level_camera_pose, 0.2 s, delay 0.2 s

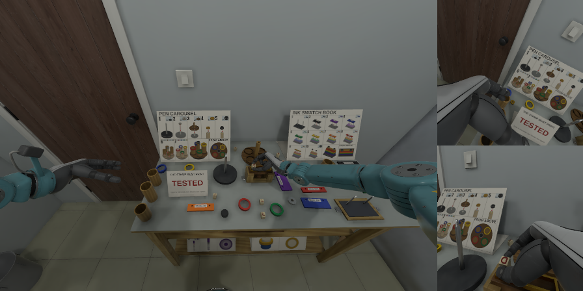R 179 546 488, -70 70 18, 0 -25 97, 9, tips 16 28 124, 16 59 125, 6 45 63. L -312 349 286, 78 53 32, 54 -34 -77, 96, tips 15 12 123, 21 -106 124, 4 -106 125. Base. Camera 653, 0 65 76, 100 0 0
R545636372430570518500475597009t500500500i500500500m500500500 L422587321578553532554466423096t500500500i500500500m500500500 B500500500

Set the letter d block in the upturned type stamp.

R545637372430571512500484599000t502513497i501488495
